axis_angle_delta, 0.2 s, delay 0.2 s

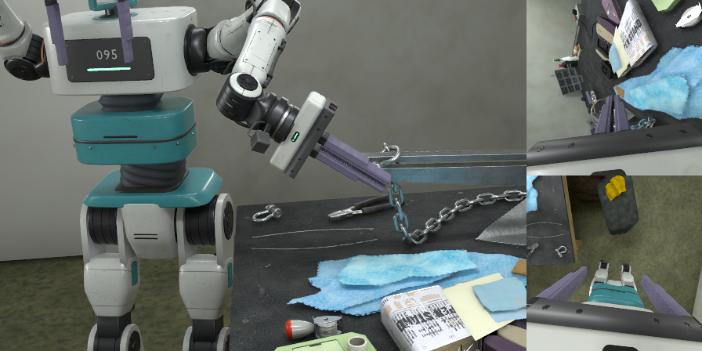R 302 40 354, 0 0 -100, 0 -100 0, 128. L 580 608 195, 0 84 -55, -5 -55 -84, 4. Camera 1726 664 626, -92 -20 -34, -18 98 -7

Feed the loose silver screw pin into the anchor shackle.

right position: 0.0 0.0 0.0
left position: -0.6 -0.2 -1.0; rotation: -0.24 0.68 0.69 1.0; gripper: 0.6
